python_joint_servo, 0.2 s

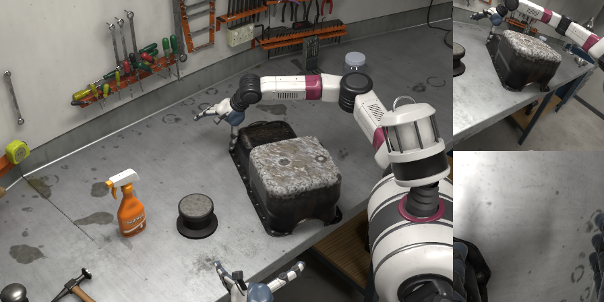R joints 121 73 68 79 -98 -60 38, 654 -607 77, 50 -17 -85, 73 -44 52, 126, tips 0 -75 145, 23 74 147, 0 74 147, -23 74 147. L joints 137 54 40 115 29 -50 -11, 473 78 211, -11 -99 -7, -95 8 31, 126, tips 0 102 125, 23 -100 130, 0 -100 130, -23 -100 130. Torso joints 164. Camera 427 1126 1434, 9 -77 -64, -100 -9 -2
right.servo_j([2.112, 1.282, 1.191, 1.382, -1.714, -1.049, 0.657])
right.gripper.move(0.126)
right.move_thumb(0.000, -0.075, 0.145)
right.move_index(0.023, 0.074, 0.147)
right.move_middle(0.000, 0.074, 0.147)
right.move_ring(-0.023, 0.074, 0.147)
left.servo_j([2.394, 0.947, 0.701, 2.007, 0.503, -0.874, -0.200])
left.gripper.move(0.126)
left.move_thumb(0.000, 0.102, 0.125)
left.move_index(0.023, -0.100, 0.130)
left.move_middle(0.000, -0.100, 0.130)
left.move_ring(-0.023, -0.100, 0.130)
torso.move(0.164)

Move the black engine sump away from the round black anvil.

right.servo_j([2.151, 1.374, 1.180, 1.447, -1.767, -1.083, 0.704])
right.move_thumb(0.000, -0.080, 0.143)
left.servo_j([2.396, 0.948, 0.701, 2.011, 0.503, -0.871, -0.200])
left.move_index(0.023, -0.102, 0.129)
left.move_middle(0.000, -0.102, 0.129)
left.move_ring(-0.023, -0.102, 0.129)
